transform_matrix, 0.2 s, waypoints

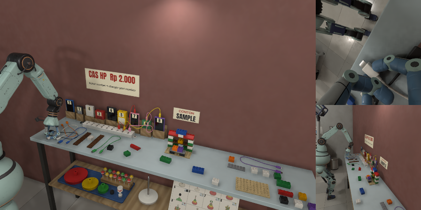R 340 -69 6, -39 9 -92, 89 -20 -40, 24, tips 0 27 98, 15 7 132, -15 6 131. Base. Camera -825 -953 829, 91 13 -39, 15 -99 4
matrix: 0.220 0.895 -0.389 0.340 0.976 -0.202 0.087 -0.069 -0.001 -0.399 -0.917 0.006; gripper: 0.024; thumb: 0.000 0.027 0.098; index: 0.015 0.007 0.132; middle: -0.015 0.006 0.131
base: 0.000 0.000 0.000

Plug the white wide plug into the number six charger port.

matrix: 0.220 0.895 -0.389 0.340 0.976 -0.202 0.087 -0.070 -0.001 -0.399 -0.917 0.022; gripper: 0.009; index: 0.007 0.006 0.127; middle: -0.007 0.004 0.126
